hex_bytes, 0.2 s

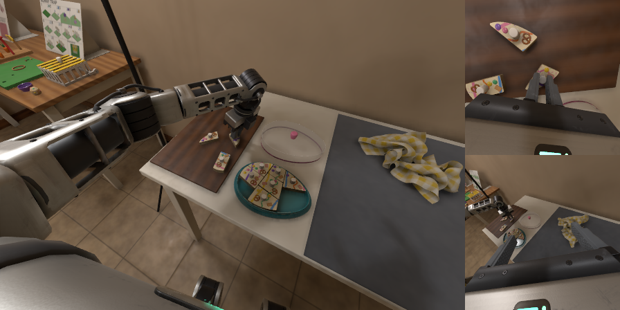R 471 91 78, -25 44 86, 96 0 27, 110. L 12 435 473, -18 97 17, 70 0 71, 14. Base. Head 17 49. Camera 476, 0 76 65, 100 0 0

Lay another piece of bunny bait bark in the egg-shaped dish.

80080080080080080000083B7F36B97E9802862EB5800800800800800
